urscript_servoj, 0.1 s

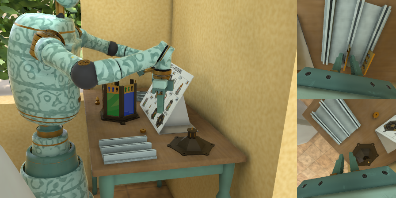R joints 80 56 -62 93 125 -127 -88, 520 -357 963, 0 0 -100, 26 97 0, 17. L joints 70 49 -68 73 104 -101 -133, 553 385 821, -1 0 -100, 8 100 0, 24. Torso joints 293. Base. Camera 416 -1448 1336, 5 95 -29, 100 -4 2
servoj([1.3893, 0.9818, -1.0899, 1.6168, 2.1734, -2.2088, -1.5281]) # right
rq_move(216) # right
servoj([1.2191, 0.8607, -1.1921, 1.2693, 1.8125, -1.7596, -2.3143]) # left
rq_move(200) # left
set_torso([0.293])
set_base([0.000, 0.000, 0.0000])

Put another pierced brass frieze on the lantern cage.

servoj([1.2161, 0.8581, -1.1913, 1.2654, 1.8066, -1.7531, -2.3189]) # left
set_base([0.000, 0.000, 0.0001])
